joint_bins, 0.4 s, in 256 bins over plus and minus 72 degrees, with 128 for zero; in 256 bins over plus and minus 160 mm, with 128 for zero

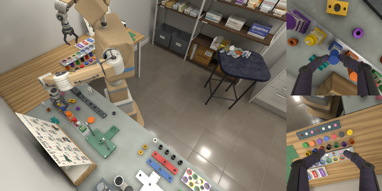R joints 136 62 -122 134 -84 21 145, 278 -372 301, 0 0 -100, 98 21 0, 44, tips 0 -31 146, 0 30 146. L joints 86 5 -116 61 -63 4 128, 466 154 90, 6 2 -100, -93 36 -5, 20, tips 0 18 145, 0 -19 146. Torso joints 618. Base. Camera 129 935 1081, -25 -55 -80, -93 36 4

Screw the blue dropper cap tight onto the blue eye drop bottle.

128 128 128 128 128 128 128 89 128 128 128 128 128 128 128 128 128 128 128 128 128 58 128 138 130 128 113 132 128 128 128 128
